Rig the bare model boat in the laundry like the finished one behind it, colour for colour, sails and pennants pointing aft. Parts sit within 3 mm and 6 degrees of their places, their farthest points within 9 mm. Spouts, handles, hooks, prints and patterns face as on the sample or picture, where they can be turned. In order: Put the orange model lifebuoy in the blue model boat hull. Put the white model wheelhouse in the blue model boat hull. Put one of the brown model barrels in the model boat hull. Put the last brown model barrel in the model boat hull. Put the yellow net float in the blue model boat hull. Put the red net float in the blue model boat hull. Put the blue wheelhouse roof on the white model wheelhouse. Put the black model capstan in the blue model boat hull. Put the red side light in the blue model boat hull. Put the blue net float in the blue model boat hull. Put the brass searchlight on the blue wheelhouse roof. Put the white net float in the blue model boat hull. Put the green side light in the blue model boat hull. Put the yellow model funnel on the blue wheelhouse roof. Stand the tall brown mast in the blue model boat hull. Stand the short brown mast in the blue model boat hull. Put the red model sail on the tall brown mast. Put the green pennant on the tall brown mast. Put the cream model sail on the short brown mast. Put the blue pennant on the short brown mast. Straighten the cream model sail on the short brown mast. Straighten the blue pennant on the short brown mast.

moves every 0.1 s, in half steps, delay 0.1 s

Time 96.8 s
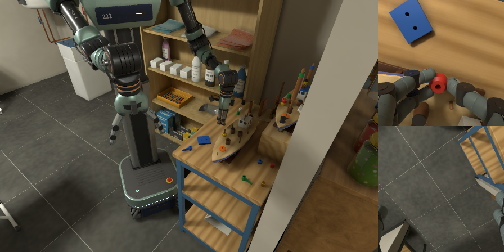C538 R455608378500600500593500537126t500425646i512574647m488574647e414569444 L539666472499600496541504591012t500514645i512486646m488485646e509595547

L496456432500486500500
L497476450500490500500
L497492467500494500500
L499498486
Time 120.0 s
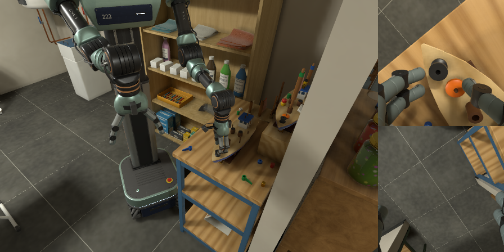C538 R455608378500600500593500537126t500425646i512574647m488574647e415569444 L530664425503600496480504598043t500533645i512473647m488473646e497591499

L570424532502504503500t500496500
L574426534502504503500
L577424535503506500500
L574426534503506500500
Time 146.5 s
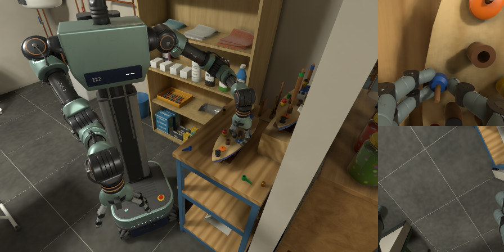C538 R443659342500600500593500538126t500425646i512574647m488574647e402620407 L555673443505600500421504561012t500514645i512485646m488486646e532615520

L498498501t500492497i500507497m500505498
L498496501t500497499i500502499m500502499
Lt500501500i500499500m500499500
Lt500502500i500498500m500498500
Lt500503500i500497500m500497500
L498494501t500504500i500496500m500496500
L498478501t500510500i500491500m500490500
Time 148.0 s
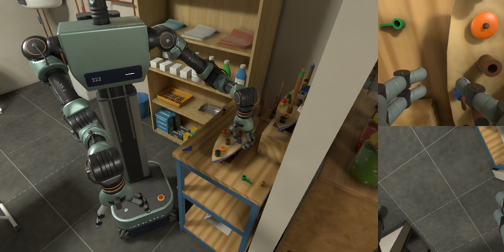C538 R443659341500600500593500538126t500425646i512574647m488574647e402620407 L554667430507600497443506582035t500527645i512475647m488474646e527625507

L500514450500538493500
L504514452500538493500
L509514456501538494500
L513514458501538494500
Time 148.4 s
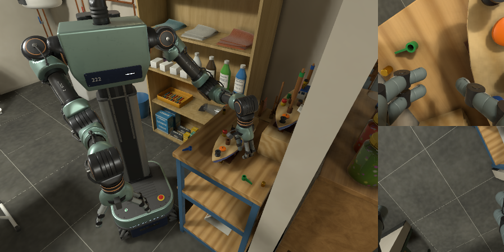C538 R443659341500600500593500538126t500425646i512574647m488574647e402620407 L555671419510599495468508595035t500527645i512475647m488474646e520633494

L518512457500538493500
L523514458500538493500
L527514462500538493500
L531514464500538493500
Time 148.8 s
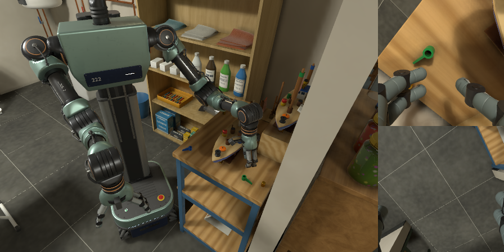C538 R443659341500600500593500538126t500425646i512574647m488574647e402620407 L559674410512599492496508600035t500527645i512475647m488474646e517634484

L535512464501538492500
L536512465501538492500
L535514466501538492500
L533516470501534492500
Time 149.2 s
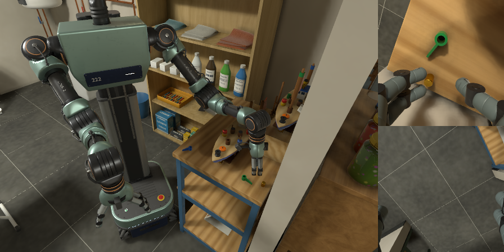C538 R443659341500600500593500538126t500425646i512574647m488574647e402620407 L567678402514598489524507597035t500527645i512475647m488474646e516632475

L528516474502528493500
L521518482501522494500
L510518487499514496500
L504510495
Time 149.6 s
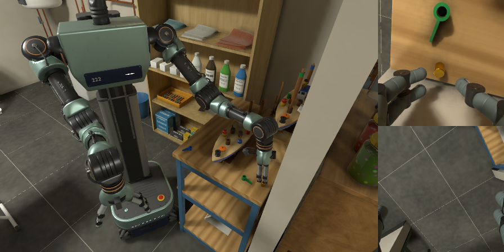C538 R443659341500600500593500538126t500425646i512574647m488574647e402620407 L573681396516598488543504590035t500527645i512475647m488474646e517628468

L500500500499502498500
hold
L497498502500500500500
hold
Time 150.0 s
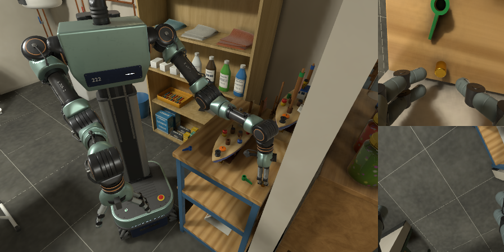C538 R443659342500600500593500538126t500425646i512574647m488574647e402620407 L574684395517598487547504588035t500527645i512475647m488474646e517628467

hold
L498506501t500496500i500504500m500504500
L498516501t500495500i500505500
L497522502i500505500m500504500
L498520501t500495500i500505500m500504500
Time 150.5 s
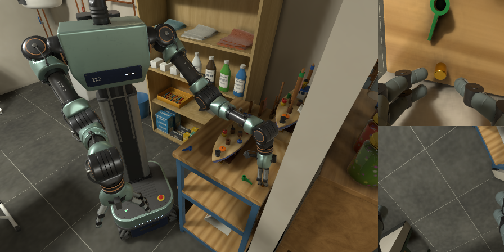C538 R443659342500600500593500538126t500425646i512574647m488574647e402620407 L574686395516598487547504588030t500524645i512477647m488477646e516628467

L497518502t500495500i500505500m500504500
L498514501t500495500i500505500m500504500
L497508502t500495500i500505500m500504500
Lt500495500i500505500m500504500
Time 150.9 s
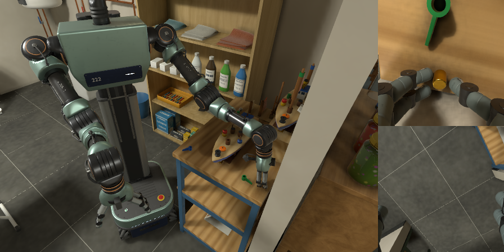C538 R443659341500600500593500538126t500425646i512574647m488574647e402620407 L574690395516598487547504588019t500518645i512483647m488481646e516628466

Lt500495500i500505500m500504500
Lt500495500i500505500m500504500
Lt500501500i500501500m500504500
L497496502m500505500
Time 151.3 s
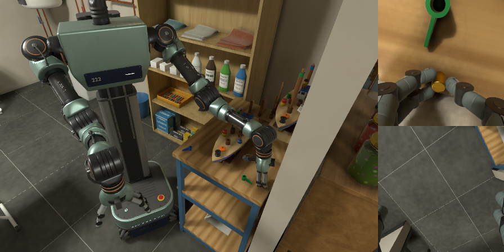C538 R443659341500600500593500538126t500425646i512574647m488574647e402620407 L574691395517598487547504588010t500513646i512487647m488485646e516628466

L494484505501500502500t500493497i500506497m500504498
L490472510502496503500t500486494i500510496m500506497
L480466523503490508500t500489496i500507497m500502498
L469466536507484512500t500490496i500507497m500505498
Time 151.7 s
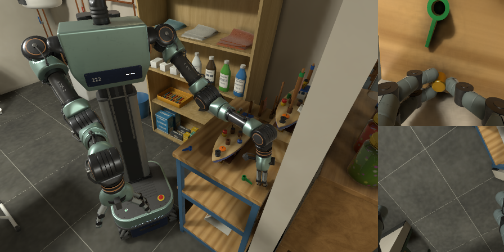C538 R443659341500600500593500538126t500425646i512574647m488574647e402620407 L573688396515598488546504589006t500512645i512489646m488488646e516628467

L462466546509480516500t500490496i500509497m500507498
L457470550509478516500t500488495i500511496m500509497
L462476546509480516500t500487494i500512495m500510496
L468480537510482513500t500485493i500514494m500511495
